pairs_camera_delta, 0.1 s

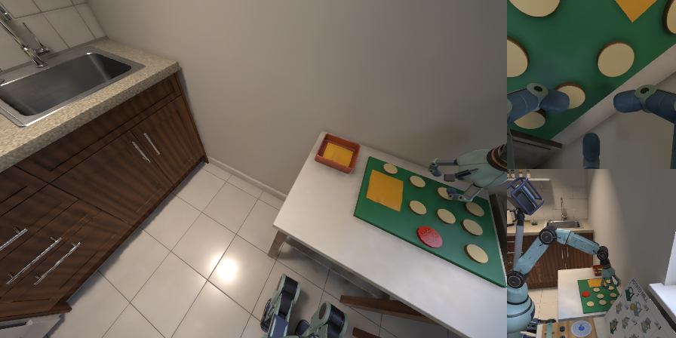R 593 38 516, 20 38 90, 25 -91 33, 48, tips 0 -32 133, 27 16 133, -28 16 133. Base. Camera 514, 0 -57 -82

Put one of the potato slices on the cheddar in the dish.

position x=+24 y=+22 z=+10 rotation rx=-9.4 ry=-7.4 rz=+3.6 grip=+1 index index_x=+0 index_y=+0 index_z=+0 middle middle_x=+0 middle_y=+0 middle_z=+0
